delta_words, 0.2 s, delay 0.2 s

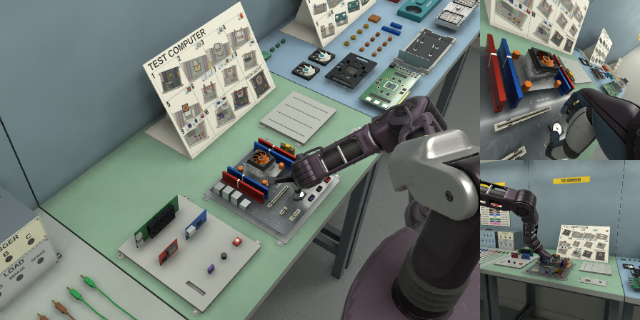R 149 1009 868, -1 100 0, 9 0 100, 20, tips 13 17 92, 14 62 92, 6 36 62, -8 33 54, -18 33 49. Base. Camera 1043, 0 72 70, 100 0 0

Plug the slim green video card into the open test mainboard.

R left 54 up 39 near 17 ccw 9t500500499i499500500m500500500r500500501l500500501 B500500500
